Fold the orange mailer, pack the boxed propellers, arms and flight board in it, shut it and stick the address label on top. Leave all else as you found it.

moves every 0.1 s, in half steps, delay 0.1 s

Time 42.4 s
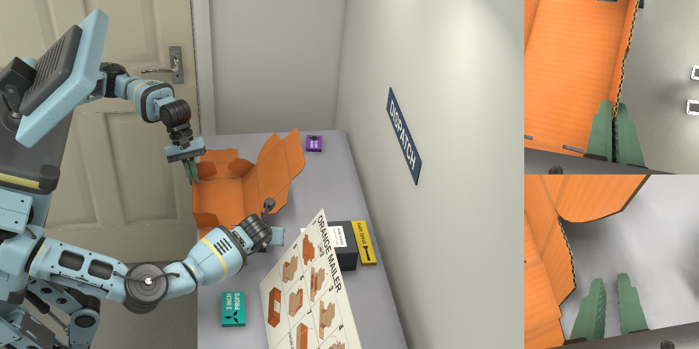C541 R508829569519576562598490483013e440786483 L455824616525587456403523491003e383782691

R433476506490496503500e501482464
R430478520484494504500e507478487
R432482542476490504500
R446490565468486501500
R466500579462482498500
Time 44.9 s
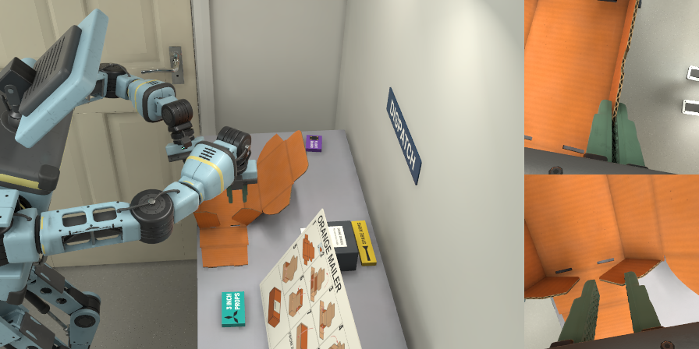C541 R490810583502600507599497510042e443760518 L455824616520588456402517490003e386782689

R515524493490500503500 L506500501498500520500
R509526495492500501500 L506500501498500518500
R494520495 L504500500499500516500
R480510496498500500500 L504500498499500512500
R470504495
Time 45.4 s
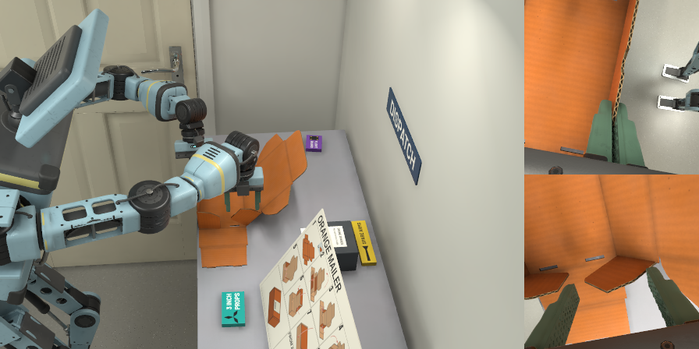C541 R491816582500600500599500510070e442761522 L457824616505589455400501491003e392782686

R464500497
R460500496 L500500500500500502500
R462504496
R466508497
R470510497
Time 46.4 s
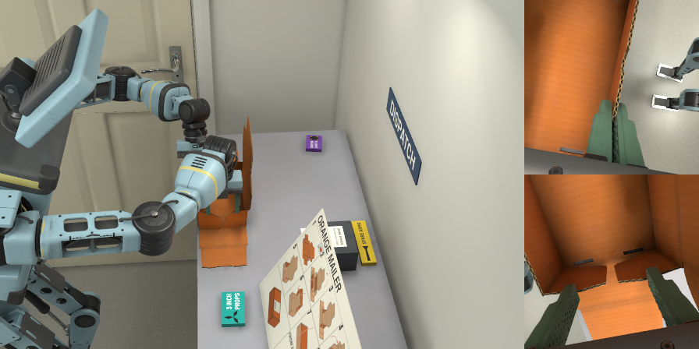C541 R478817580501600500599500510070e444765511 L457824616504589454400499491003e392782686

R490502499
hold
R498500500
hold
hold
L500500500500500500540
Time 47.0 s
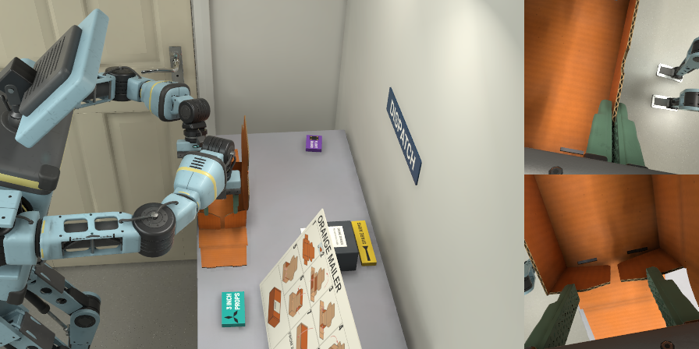C541 R477818580500600500599500510070e445765511 L457824616504589454400499491003e392782686

L500502500500500500540
L500502500500500500540
L500500500500500502529
hold
hold
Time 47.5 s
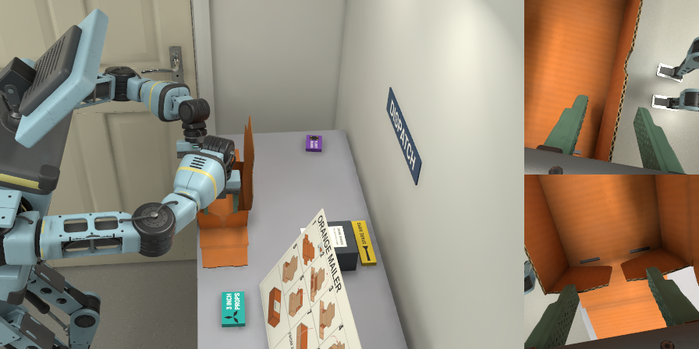C541 R477817580500600500599500510070e445765511 L457824616503589454400499491056e392782686

L501486508
L500458522
L501448530500486498500
L507460529498462498500
L514476525498444498500
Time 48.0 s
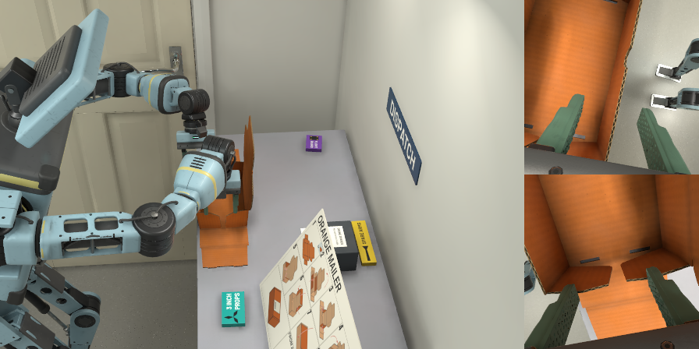C541 R477817580500600500599500510070e445765511 L457815621508589455402500482056e389778689

L516490520498436496500
L517500516498432496500
L517502516498430496500
L516502518498430496500
L516502520496430496500
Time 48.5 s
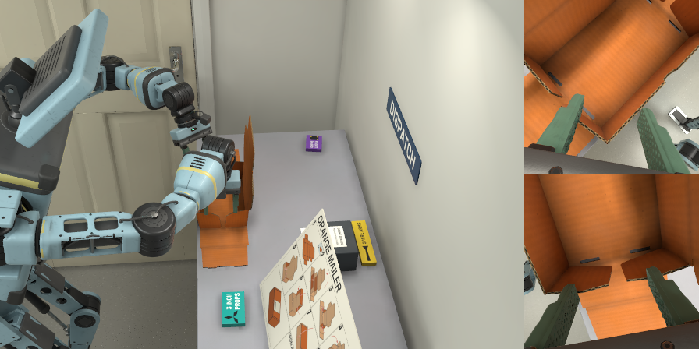C541 R477817580500600500599500510070e445765511 L462814626536587468431502428056e382777693

L514500519496430496500e504502496
L512502517498430498500
L516506520498432498500
L520516520496432496500
L527534517498446496500
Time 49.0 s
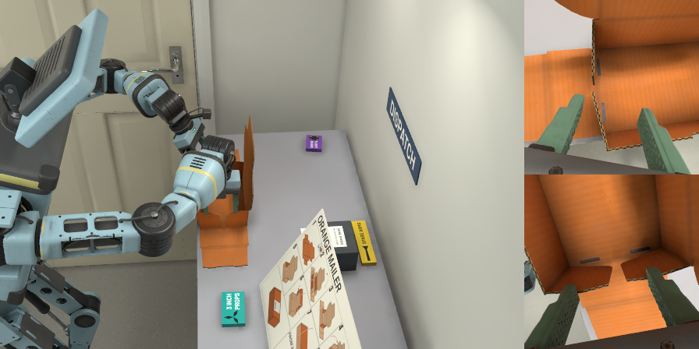C541 R477817580500600500599500510070e445765511 L467815632553585498497500400056e386781689

L537558510500472500500
L540566504500492500500
L534556499
L522536498
L510516499
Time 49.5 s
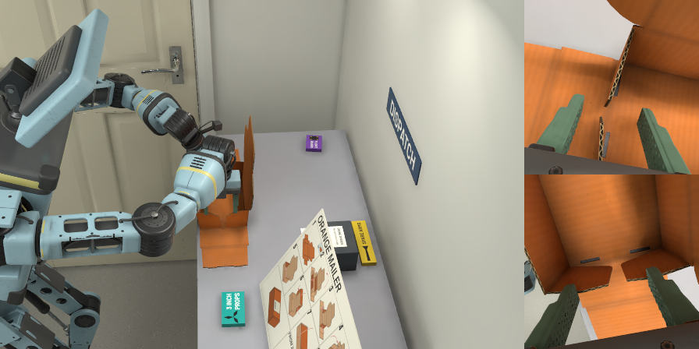C541 R477817580500600500599500510070e445765511 L475829633553585505509500400056e391789684

hold
hold
L500500500500500500460
L500500500500500500460
L500500500500500500460
L500500500500500500460
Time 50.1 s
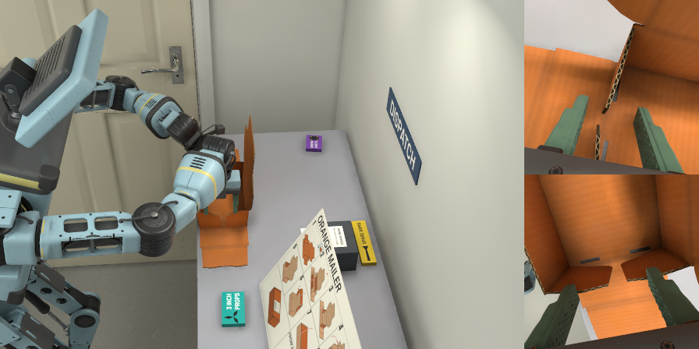C541 R477817580500600500599500510070e445765511 L476830633553585505509500400033e391789683

hold
hold
hold
hold
R495470489504504500460e508482481
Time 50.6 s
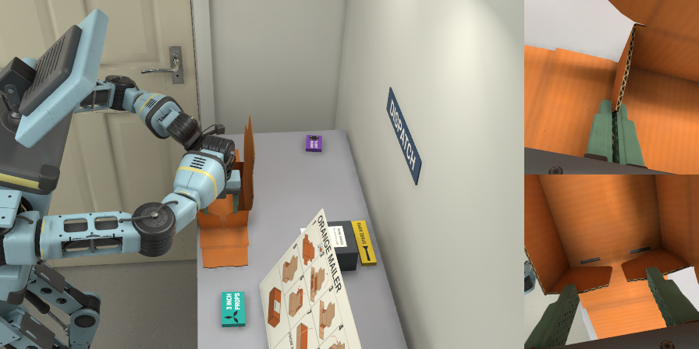C541 R477817580500600500600500510068e445765511 L476830633553585504509499400002e391789683

R486444479508514499460e512474453
R477458466517534494460 L500500500500500500500
R466492457525552492460 L500498500498500500500
R462510450531562493469 L500498500496500500500
R461514448533566493500 L500496500494500499500
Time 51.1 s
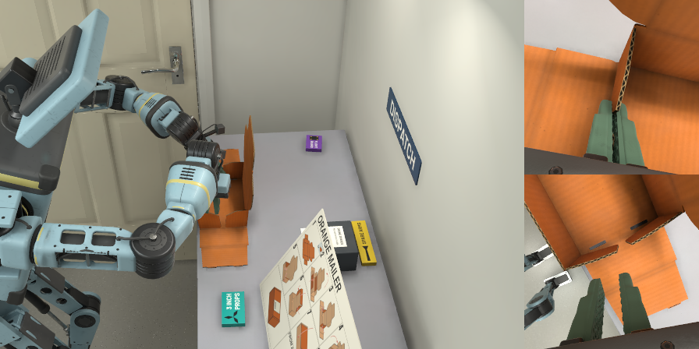C541 R470811570509598517596496473003e446767487 L476830633553585503509498400002e390789684

R461514448535568491500 L500496500492500499500
R461512448535568491500 L500494502492500499500
R463522448535566493500 L500494502492500499500
R467534449538566498500e448554413 L500496502490500499500
R473554449544562502500e434566413 L500498502492500499500
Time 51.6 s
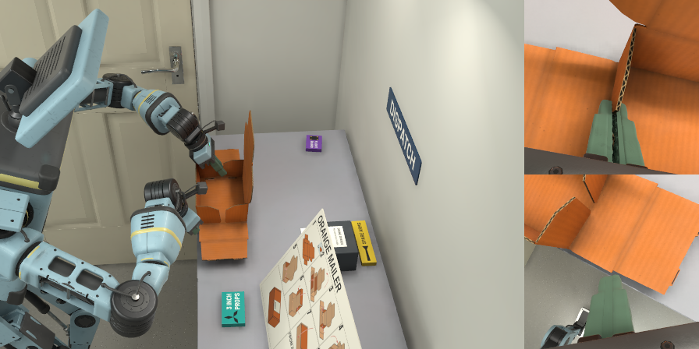C541 R460817556533587536561509421000e436781460 L476828633553584497509490401002e388788686

R480572454546556504500e419574418 Le497492506
R503568470536542503500 L500500500498500500500
R531542489524524502500
R552518499512512501500
R560492504
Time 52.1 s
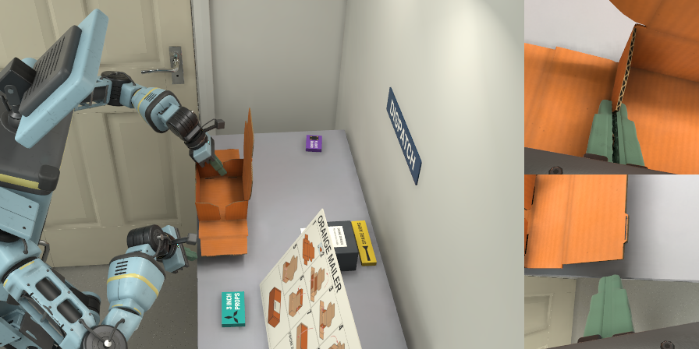C541 R464830549545576547532535412000e422793448 L476828634554584495509489401002e388787686

R543458510504498500500 L500500498502500500500
R522430518508494501500e524466504 L498502498504500500500
R509422533508494501500e531466517 L498504496506502501500
R501426550506494501500e535476535 L498504498508504501500
R500442566502498500500e543486560 L500506498510504501500
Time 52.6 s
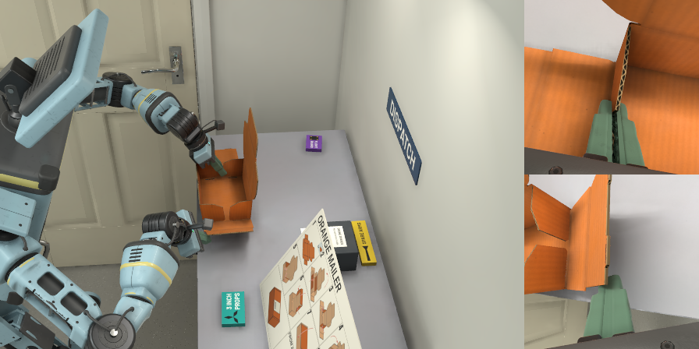C541 R470811558542573553535541416000e430786453 L476829633553585499510493401003e389787685

R501460574496504500500e546488583 L500504498510502501500
R502480581486510499500e549488603 L500504498510502501500
R508490581480514496500e545482619 L500502498508502499500
R509504575476514496500e533482618
R512508565478514498500e522480609
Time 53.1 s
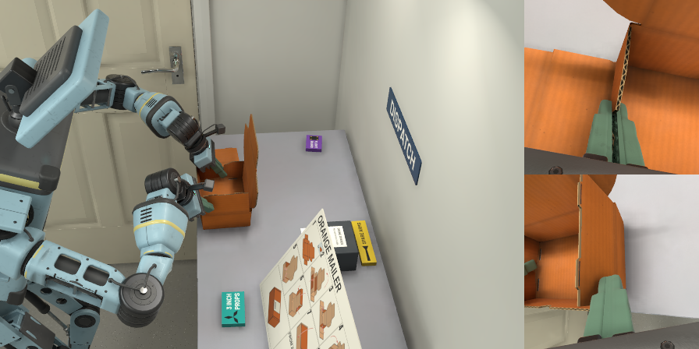C541 R471808579548580536527526407000e442782481 L476830633553585505510500401003e391788684

R508508539486510499500
R503504514
hold
hold
R505502494500500498540
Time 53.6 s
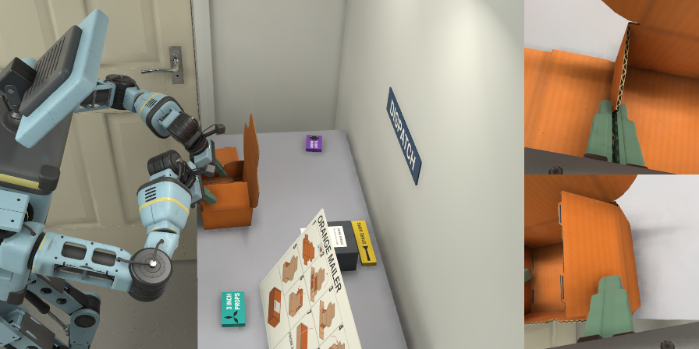C541 R472809582550581531523521405000e443780490 L476830633553585505511500401003e391788684

R507506489500500498540
R507508487502500496540
R507506487502498496540 L498500496500504500500
R505506486502498498535 L498500496
R505508488504498498500
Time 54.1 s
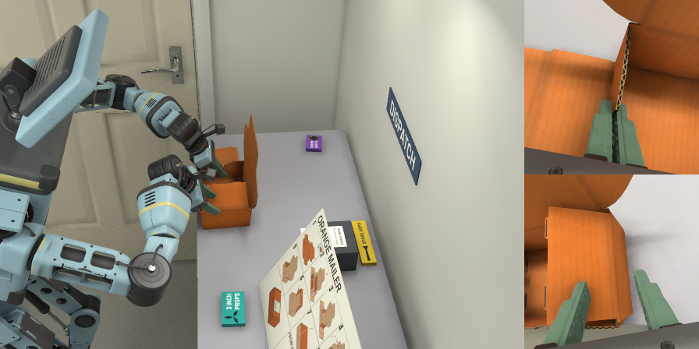C541 R474810579551580531524521405066e443781487 L476830633553585505510500400003e391788684

R507514493508496499500
R510520497514492499500
R512528503518488502500
R513532511516488502500
R516532518504496500500
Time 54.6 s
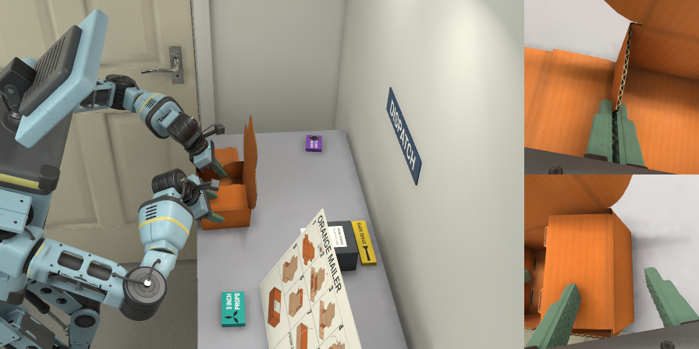C541 R476815580548575545532533411066e440787480 L476830633553585505510500401003e391788684

R518530522490506499500
R522534518474518498500
R527536509462526496500e512480584
R527538492460528494500e507478579
R524532480464526495500
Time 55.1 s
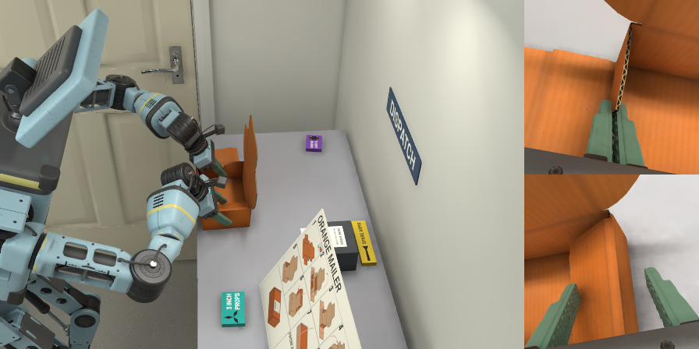C541 R482824583555582517517510402066e441784498 L476830633553585505510500400003e391788684

R516520483478516498500
hold
hold
hold
R500500500500500500460
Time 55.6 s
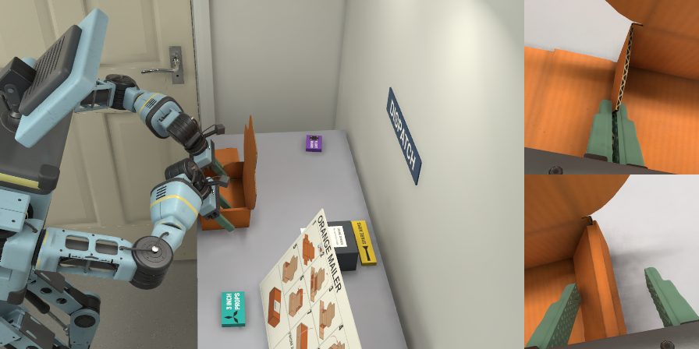C541 R484826581557582506510500400066e441783502 L476830633553585505510500400002e391788684

R500500498500500500460
R500502498500500500460
hold
R502500500
hold
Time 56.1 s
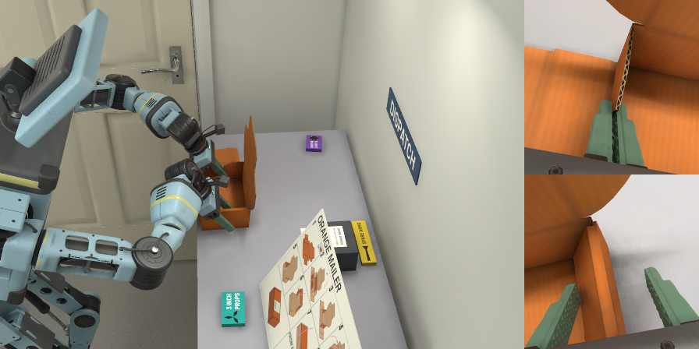C541 R484826581557582506510500401053e441784502 L476830633553585505509500400002e391788684

R500500500498500498460
R500500500498500498462
R500498500500500500500
R502500496
hold
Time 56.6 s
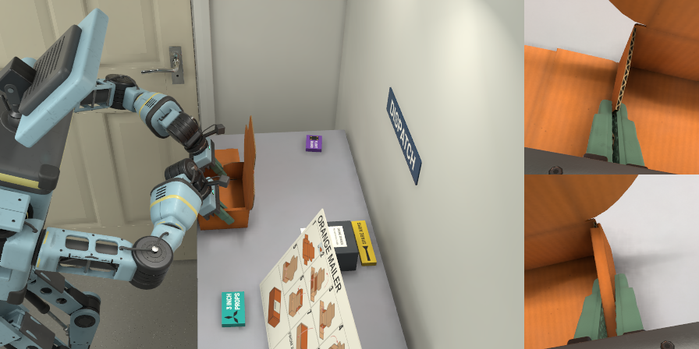C541 R484827581557582506510500401009e441784502 L476830633553585504509499400002e391788684

hold
R502510498500500500497
R502520500
R502526498
R502534498498500502507
R502542498
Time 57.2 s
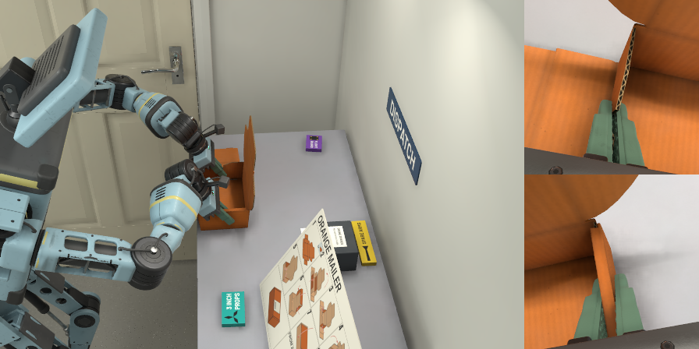C541 R484828581557582506510500401009e441785502 L476830633553585505509500400002e391788684

R502538498
R500530498
R500522498
R502516498
R502508498
hold
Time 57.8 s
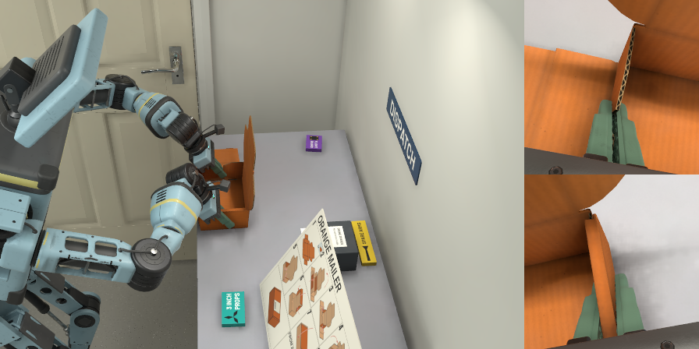C541 R484831582557582506510500401009e440786502 L476830633553585505509500400002e391788684

hold
R502514498
R502518498
R502524498
R502530498
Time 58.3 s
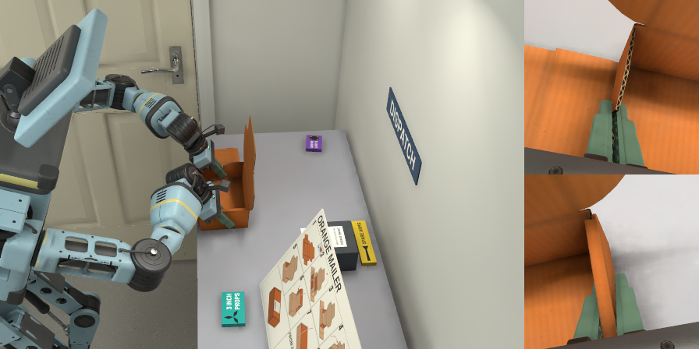C541 R484831582557582506510500401009e440786502 L476830633553585505510500400002e391788684

hold
hold
R502518496e502502498
R502508496e504496496
R502504498
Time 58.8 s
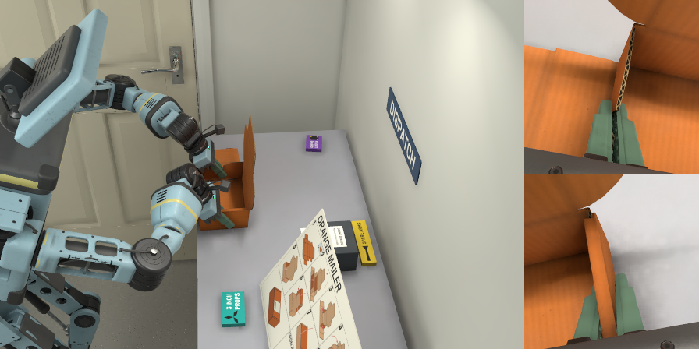C541 R484831582556583506510500401009e441786502 L476830633553585505510500400002e391789684

hold
hold
R500502500500500498490
R500498502
hold
hold
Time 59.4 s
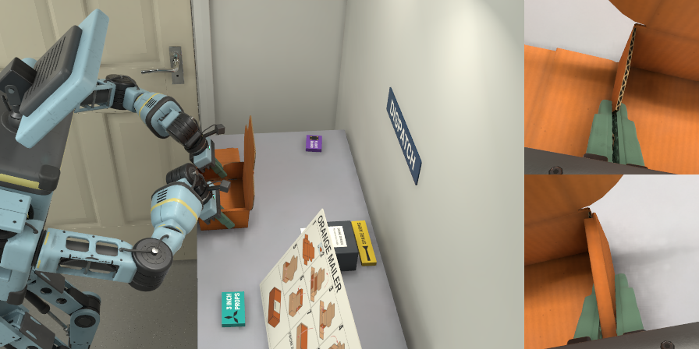C541 R484831582556582506510500400009e441785503 L476830633553585505509500400002e391788684

hold
R500500500500500498507
hold
hold
R500506500
R500512500
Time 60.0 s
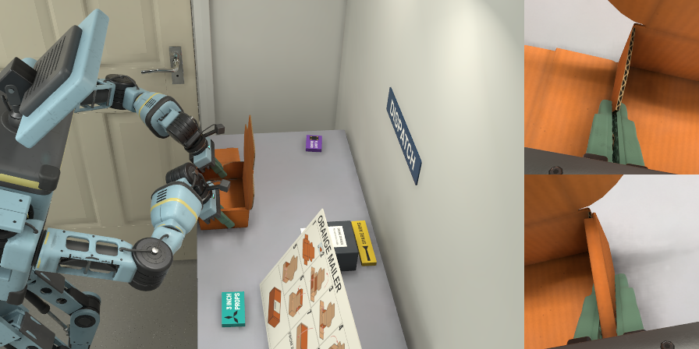C541 R484831582557582506510500400009e440786503 L476830633553584505509500400002e391788684

R500518500498500500500
R500524500
R500530500
R500534498
R500536498
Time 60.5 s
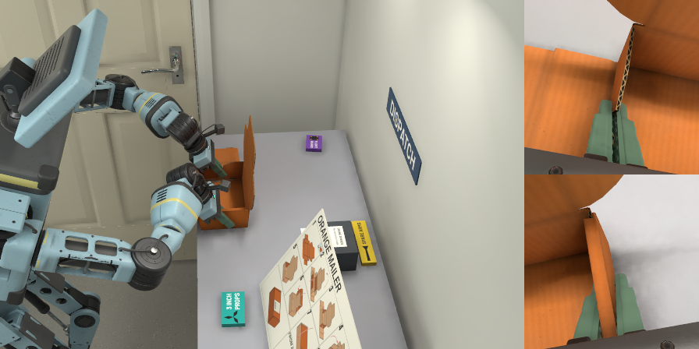C541 R484831582556583506510500401010e440786503 L476830633553585505509500400002e391788684

hold
hold
R500530498
R502516498
R502504498
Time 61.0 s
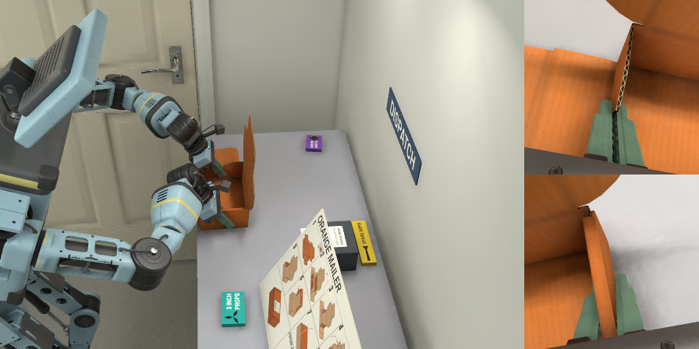C541 R484831582555583506510500401009e440786503 L475830633553585504509499400002e391788684

R502500498
hold
hold
hold
L500502500500500502511
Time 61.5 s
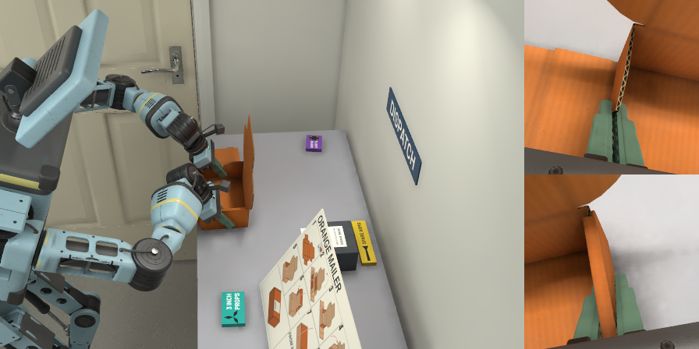C541 R484831582556583506510500400009e440786503 L476830633553584505509500400002e391788684

hold
R500502500
hold
R500504500
R500512500
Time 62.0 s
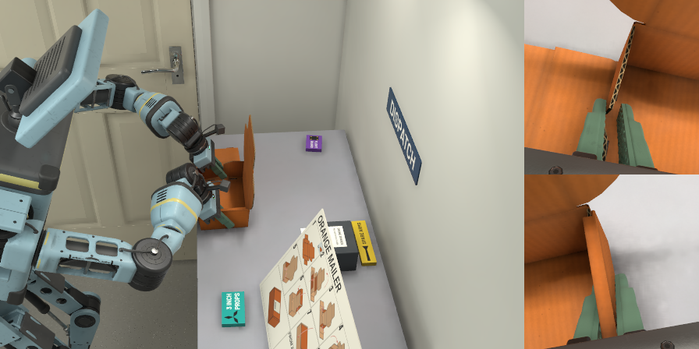C541 R484831582556583506510500400009e440786503 L476830633553585505509500400013e391788684

R500518500500498498500
R500526500
R500532500
hold
R500532498
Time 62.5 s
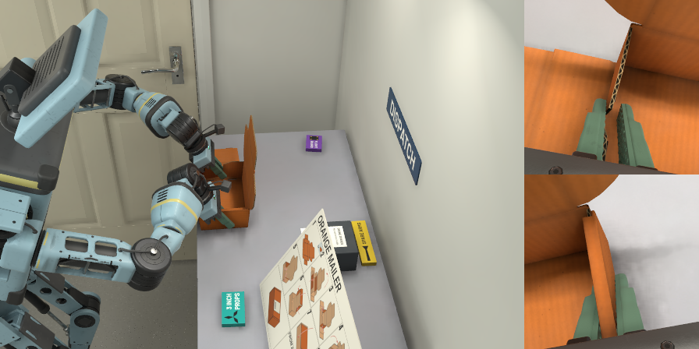C541 R484831582555583506511500401009e440786503 L476830633553585505509500400013e391788684

hold
R500528498
R500516498
R500504498e502496496
R500502498
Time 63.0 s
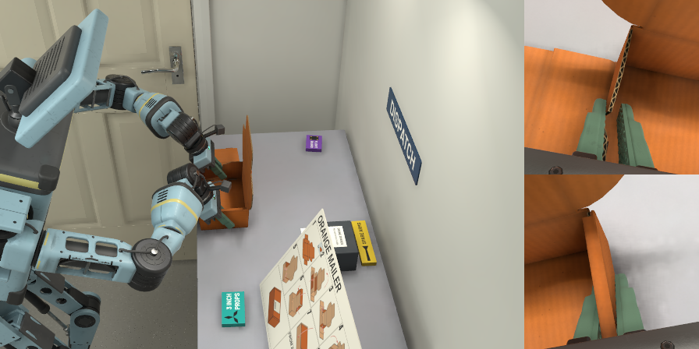C541 R484831582555583506511500401009e440786503 L476830633553585505509500400013e391789684

hold
hold
hold
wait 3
L500504498
hold
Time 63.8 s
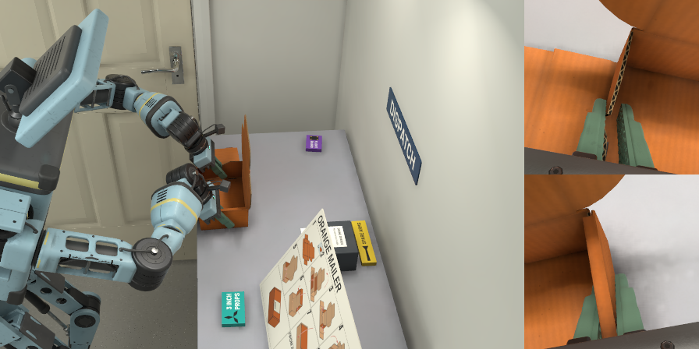C541 R484831582556583506511500401009e440786502 L476830633553585505509500400013e391788684

hold
hold
R502502500498500498490 L484476499
L470452497
R500500500 L462436496
R500500500500500498500 L458434494498502500500
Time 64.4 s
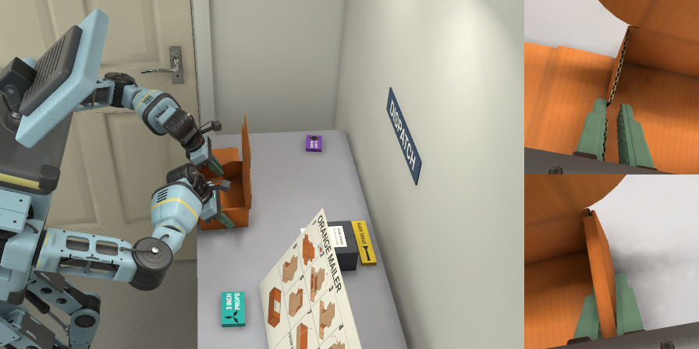C541 R484831582556582506511500401009e440785503 L471823632553585505509500400013e389785686

R500502500 L456444480488508503500
R500502496 L453460465475514506500
R507502471 L458478454465518507500
R514502441 L464492452463520507500
R519502423 L481496468476514504500
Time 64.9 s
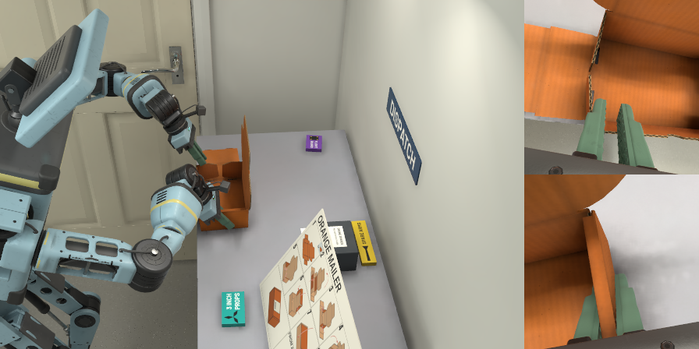C541 R485831578556582506511500401009e441786496 L459811624549585481498480402013e382780692

R520502416500502498500e501496422
R520502414e497492421 L500502500
R520502416e493494423
R517502421498502500500e490494431
R516502433
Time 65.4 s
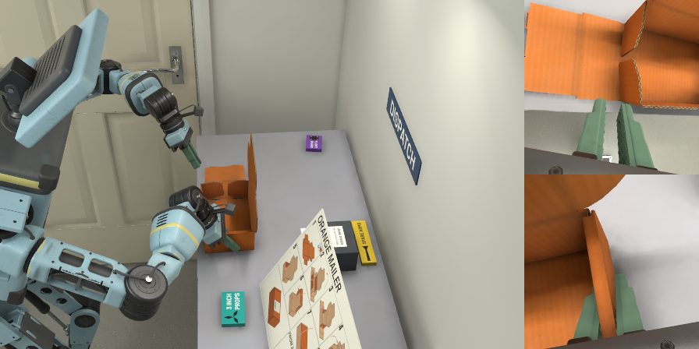C541 R490831555556582506509500400009e440785476 L457811621547584473494473404013e380780692

R512500461
R503502486500500498500
hold
R500502500
L500506500498500500500
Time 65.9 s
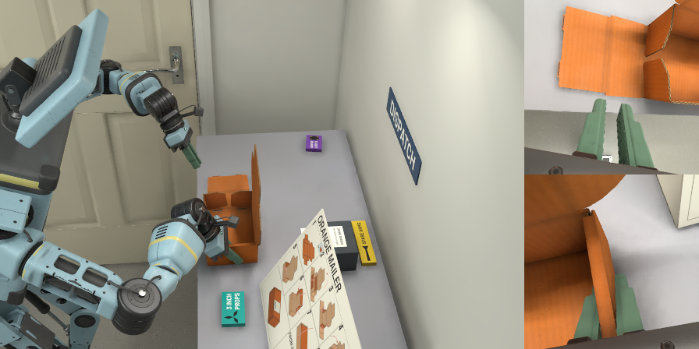C541 R491831548557582505509500400009e439784471 L457811622547584473494473404013e381780692

R500500500504500500500 L493530509494502495500
R502500498510500501500 L486556519493506491500
R502500498516500500500 L482574524489508489500e436486522
R500498498520500500500 L485580527487506487500e442484519
L512556517493504491500
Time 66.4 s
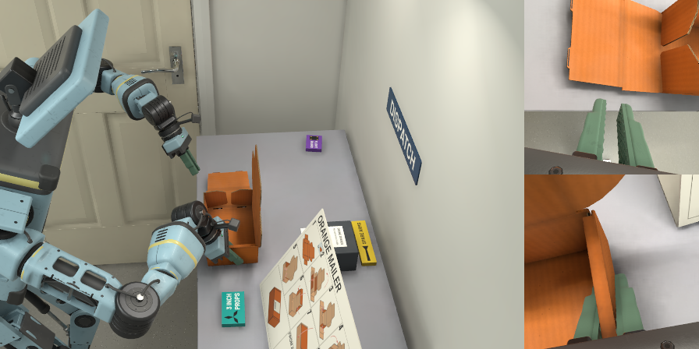C541 R492831548556582512509509401009e437786467 L455824626551579465488466407013e368778697

R500500500504500500500 L544524506496502496500
L560496506
L555478509498502500500
R500500500496500500500 L534452497494504499500
R498502504492496499500 L518430480492504499500
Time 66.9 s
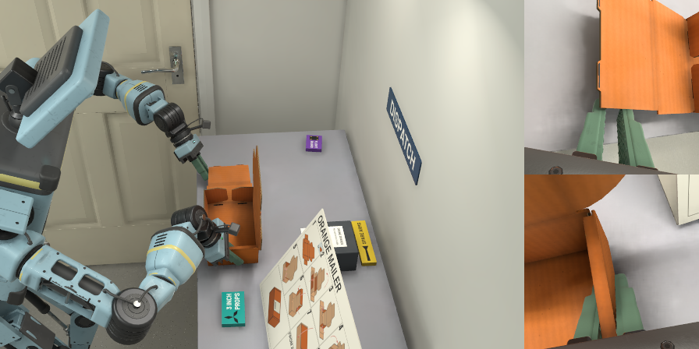C541 R492831547556582514506512401009e437786467 L466826628553576461485463408013e374782694

R498500504490494499500 L512424463492504499500
R496502504490492499500 L511430449494504499500
R496502504488492497500 L514448437500500498500
R498500502488496497500 L517466427508494501500
R500502502490496497500 L521484424516488501500
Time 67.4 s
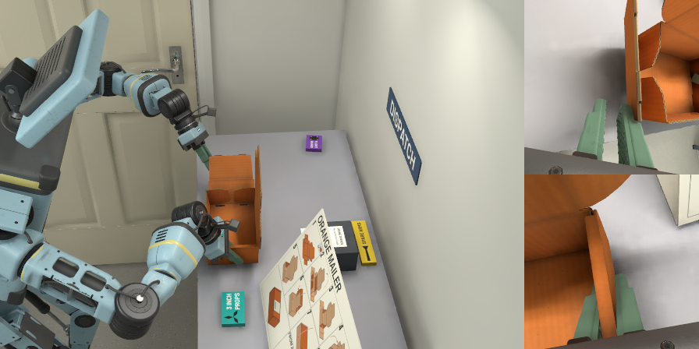C541 R492831548556582507506505400009e438785471 L469809615552574458483461410013e387784688

R500502502492494497500 L525494424520486502500e593518434
R500502500 L524502432522486502500
L523506446520486502500
L513506469512492501500
hold
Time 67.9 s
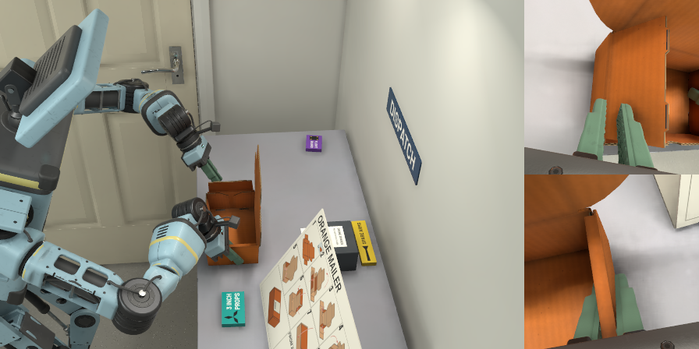C541 R492831548556583504507500400009e439785472 L475809598554581478495477403013e406787672

hold
R498500504 L502502500
L502502500500500498540
L504504504500500498540
L503508510498500498540
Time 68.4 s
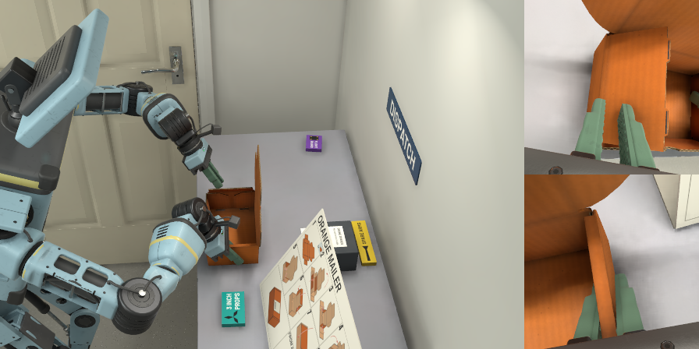C541 R492831548556582505508500400009e439785471 L476809598555581480495479402030e406787672

L503510514498500496529
L505510513
L505512509494504497500
L507518507490508497500
L510528501484512497500
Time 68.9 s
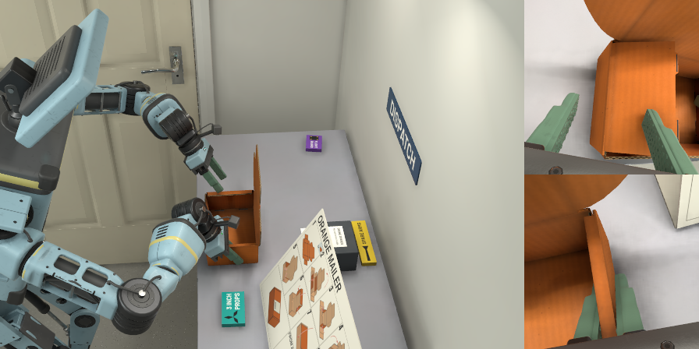C541 R492831548556582505508500400009e439784472 L477811601557579476493476403066e402789675

L515532491480514498500
L519532486490506499500
L522530484508494501500
L525534486524482502500
L529536495536474503500
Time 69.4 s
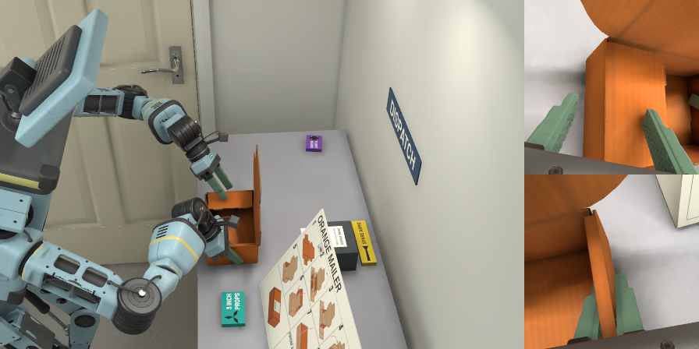C541 R492831548556583505508500400009e439785472 L482818597557577471489471405066e404793671

L525536510540472504500
L520534522538474504500e541496454
L512522519526484502500
L505508509
hold
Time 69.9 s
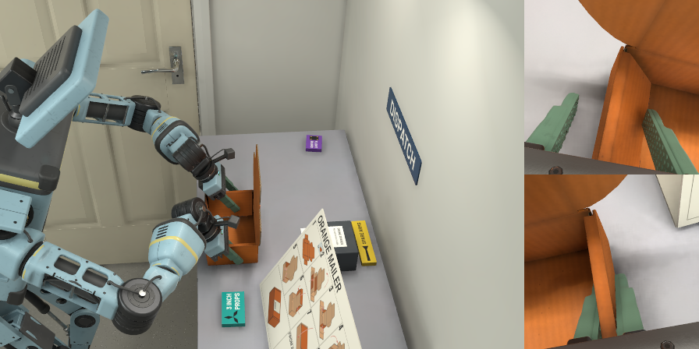C541 R492831548556583505508500400009e439785472 L487826600557582505509500400066e413793660

hold
L500502502500500500460
L502502502500500500460
L502502500500500500460
L500500500500498500460
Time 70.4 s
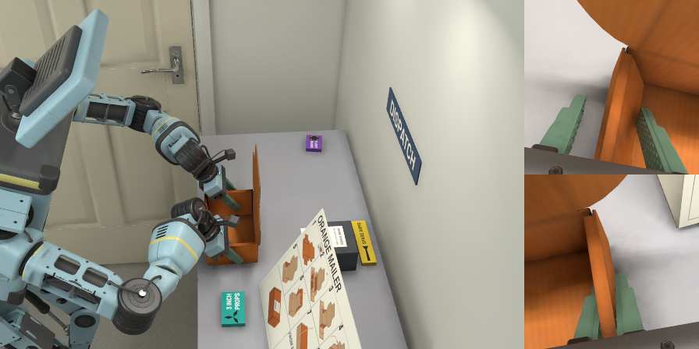C541 R491831548557582505509500400009e439785472 L487826600557582505509500400038e413793660

L500498502500498500462
hold
hold
hold
hold
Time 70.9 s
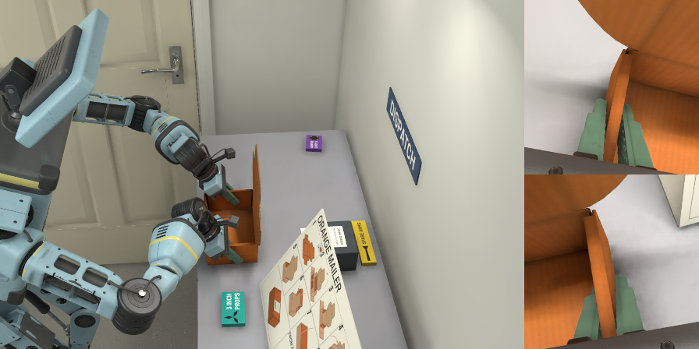C541 R491831548556583505509500400009e439785472 L487826600557582504509498400009e413793661

hold
L502510500502500500497
L502522500
L502530500
L500538502502498502507
